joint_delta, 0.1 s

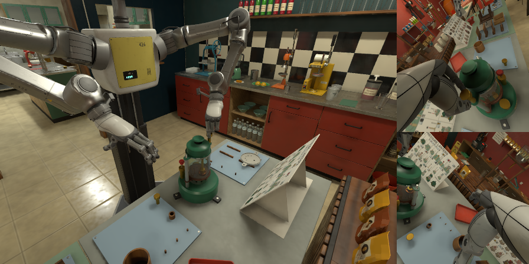R joints 95 89 -131 140 15 -35 89, 493 -287 344, 0 0 -100, 94 35 0, 104, tips 6 -38 115, 24 142 112, 6 143 112, -11 143 108. L joints 99 52 -133 120 -4 -17 105, 524 78 285, -1 0 -100, -56 83 0, 11, tips 15 -31 134, 17 -68 135, 7 -48 68, -11 -47 60. Torso joints 905. Base. Camera 980 -506 700, -59 65 -48, 74 67 0

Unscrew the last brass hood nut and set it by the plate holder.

R500500500499500501500500t500500499i500500500m500499501r500499499 L465482553595646213578489t503477493i503521493m500500500r500500500 B500500500
